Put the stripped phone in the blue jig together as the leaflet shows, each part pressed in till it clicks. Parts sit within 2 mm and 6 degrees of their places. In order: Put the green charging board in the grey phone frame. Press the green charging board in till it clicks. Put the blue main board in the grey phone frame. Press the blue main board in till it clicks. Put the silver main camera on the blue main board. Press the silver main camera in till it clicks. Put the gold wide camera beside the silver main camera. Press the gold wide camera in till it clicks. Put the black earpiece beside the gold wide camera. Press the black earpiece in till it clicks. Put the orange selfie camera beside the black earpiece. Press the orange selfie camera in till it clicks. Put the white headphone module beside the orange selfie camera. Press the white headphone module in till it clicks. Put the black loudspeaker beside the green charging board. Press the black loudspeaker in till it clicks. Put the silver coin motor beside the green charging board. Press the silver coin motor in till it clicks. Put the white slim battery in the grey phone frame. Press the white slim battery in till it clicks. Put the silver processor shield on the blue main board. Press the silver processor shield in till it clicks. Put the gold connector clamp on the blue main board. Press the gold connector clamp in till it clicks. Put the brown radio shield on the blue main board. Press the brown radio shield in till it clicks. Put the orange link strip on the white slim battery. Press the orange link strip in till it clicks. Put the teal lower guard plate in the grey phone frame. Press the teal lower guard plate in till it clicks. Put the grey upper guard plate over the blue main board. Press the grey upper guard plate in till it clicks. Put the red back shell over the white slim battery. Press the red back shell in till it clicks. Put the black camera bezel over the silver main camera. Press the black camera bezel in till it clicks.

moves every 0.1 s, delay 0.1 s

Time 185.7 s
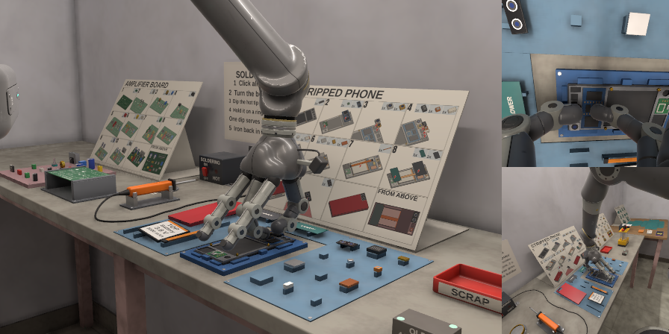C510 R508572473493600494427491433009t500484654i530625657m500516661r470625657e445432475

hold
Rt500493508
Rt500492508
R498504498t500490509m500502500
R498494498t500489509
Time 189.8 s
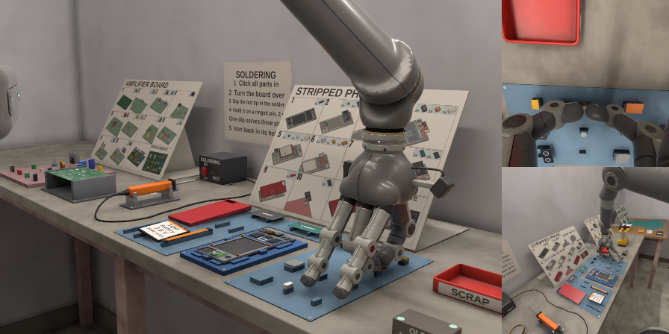C510 R546572437500600501426500433002t500485658i530624658m500511660r470618663e475436453

R500499500i500498502
R500496500i500496503
R499492501
R492489509i500498502
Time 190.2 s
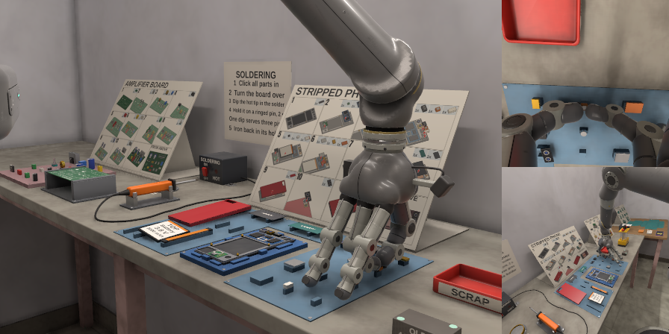C510 R546572437500600501426500433002t500485658i530619662m500510660r470615665e475435453

R483488519499500500500i500499501
R473490528
R467493536499500501500i500501499
R463496540
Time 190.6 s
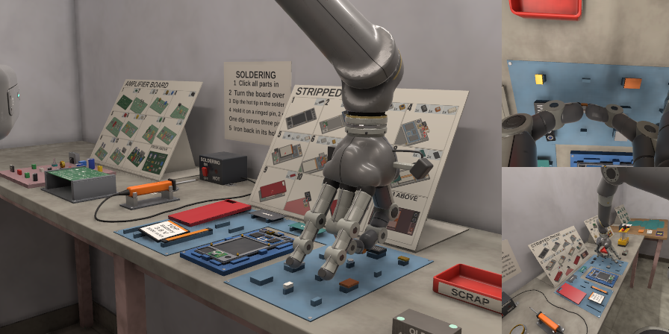C510 R539567445500600500426500433002t500485658i530615665m500510660r470615665e468430458

R461499542499499501500
R461501541
R465504537499500501500
R473507530
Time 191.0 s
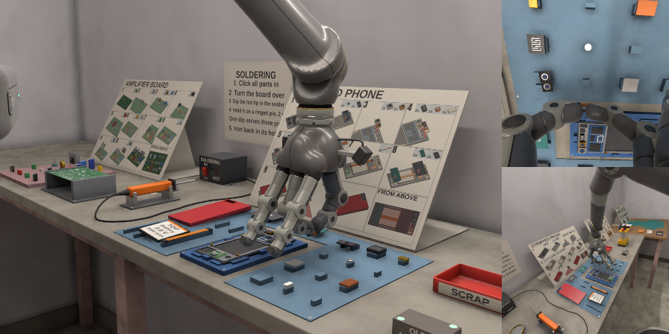C510 R522566463499600499427498432002t500485658i530616665m500510660r470615665e453427468

R480510522
R489507511
hold
hold
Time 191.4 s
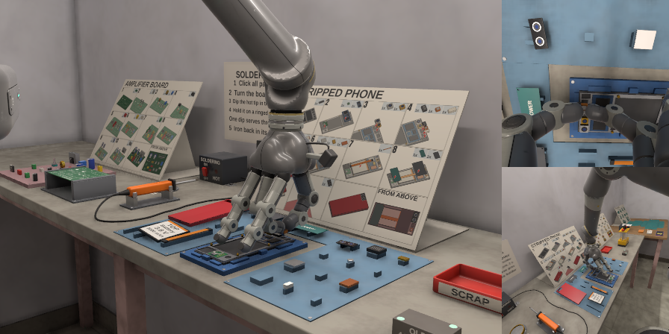C510 R513569473498600498426497433002t500485658i530616665m500510660r470615665e446428473

hold
R500501499505500507500
R501502499509501512500
R503502497507501509500
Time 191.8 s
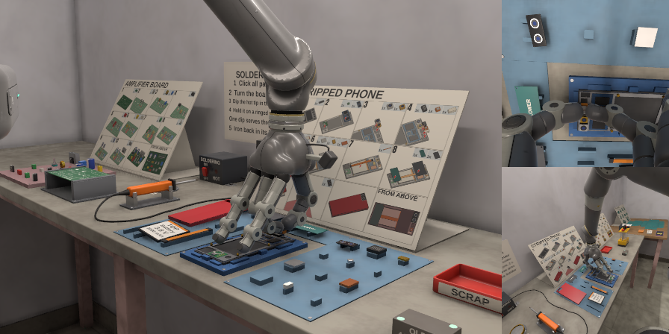C510 R512569474494600501426496432002t500485658i530616665m500510660r470615665e449428471

R501503499
R498503501
R500502500t500501500i500503498m500498499r500504497
Ri500501499m500499500r500501499
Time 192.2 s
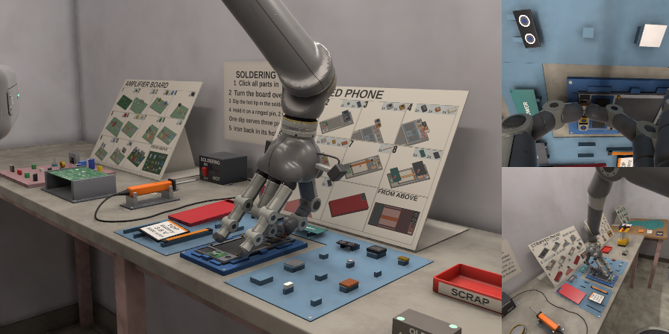C510 R512571473486599507426495433002t500485658i530616665m500510660r470615665e456429467

Rt500499500i500499500m500501500r500501500
R500500500t500498500i500499501m500503500r500499501
Rt500496500i500498502m500504500r500499501
Ri500504497m500506500r500503497
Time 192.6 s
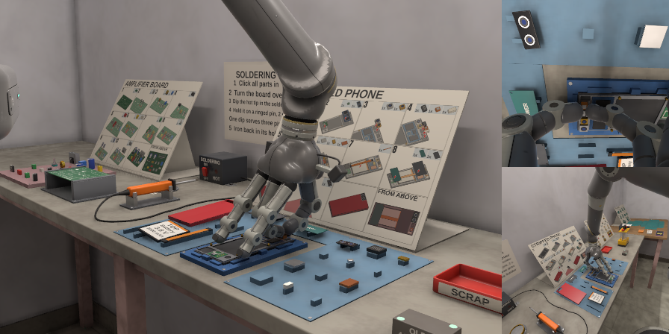C510 R513571473486599507426495433003t500484658i530616664m500511660r470616665e456429467

Ri500506495r500506495
Ri500508494
R500499500i500506495r500505496
R500494500r500505496
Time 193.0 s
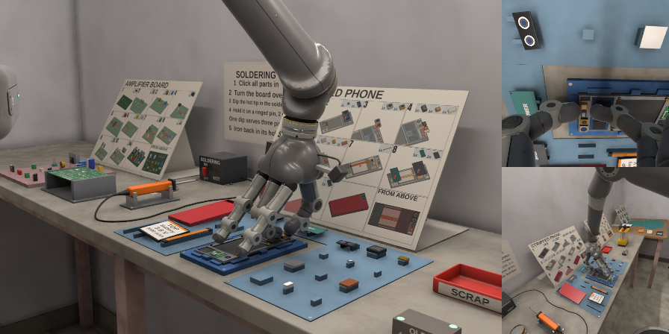C510 R513571473486599507426495433012t500481658i530621660m500516660r470618663e456429467

R500490500499500499500t500497500i500502498m500502500r500505496
R500490501493500495500r500505496
R499493502489499492500t500498500m500502500
R498496503492499494500i500501499
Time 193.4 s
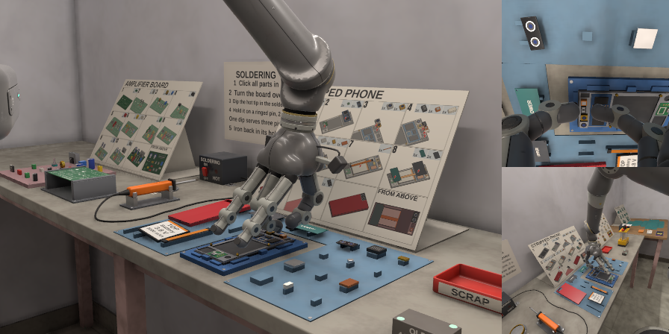C510 R513568473490599503426494433015t500480658i530624658m500518660r470623659e452427469

R500499500496500498500r500502498
hold
hold
hold
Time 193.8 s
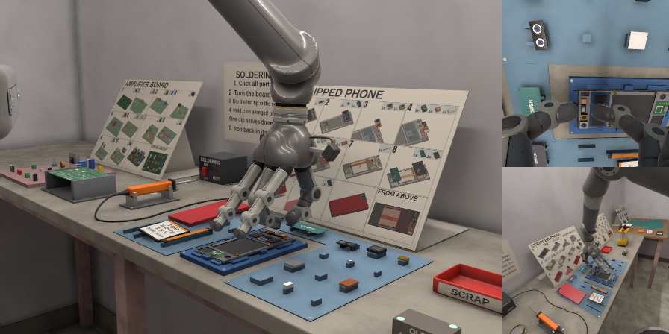C510 R513567473494600495426493433016t500479658i530625657m500519660r470623659e446429473

hold
R492504493499500501500
R486508488498500503500
R489510492
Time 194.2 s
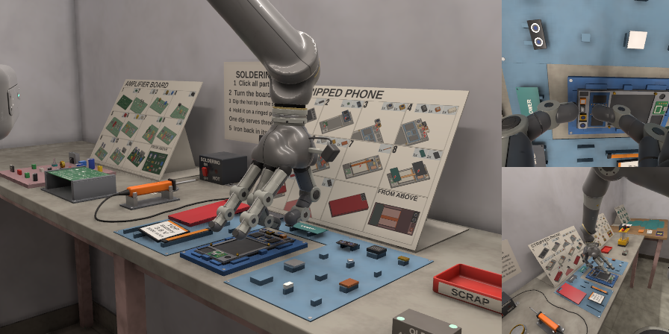C510 R512567472494600494426492433017t500479658i530625657m500519660r470623659e446429473

R497510497
R500511499
R499512499
R499511498
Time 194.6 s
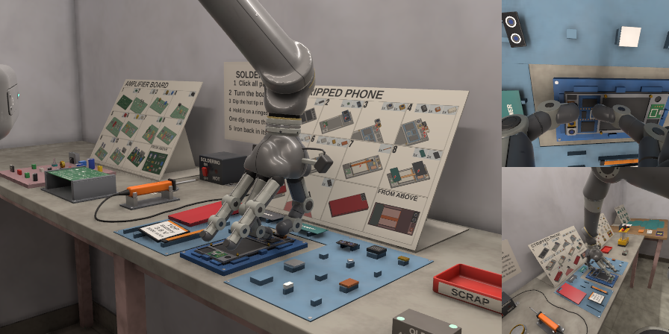C510 R509571470492600494426490433015t500481656i530625657m500519660r470623659e447430473

R498509498t500497505
Rt500496506
Rt500495506
R498507497t500495505r500502498
R498498497t500497503i500497502m500498499r500500499
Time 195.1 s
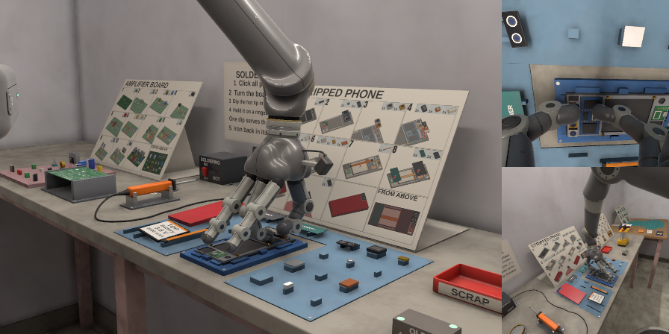C510 R509572470493600494426491433014t500482654i530625657m500519660r470623659e447431474

R498489496i500495504r500499501
R500486487499500500500t500499502i500501499m500499500r500504496
R501487475500500499500t500500501m500501501r500505496
R503491462501500499500
